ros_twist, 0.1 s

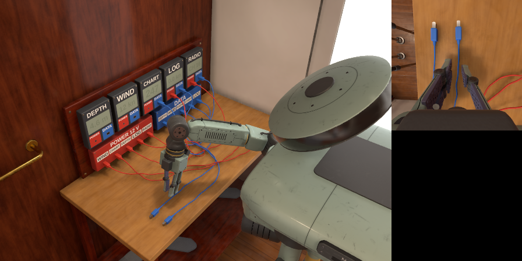R 618 -38 863, -1 24 -97, 100 5 0, 20. Base. Camera -34 624 1832, 50 -62 -61, -78 -63 0

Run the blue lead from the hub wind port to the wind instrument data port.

twist: {linear: {x: 0.002, y: -0.004, z: -0.006}, angular: {x: 0.00, y: 0.00, z: 0.00}}
gripper: {position: 0.020}
cmd_vel: {linear: {x: -0.002, y: 0.158}, angular: {z: 0.00}}
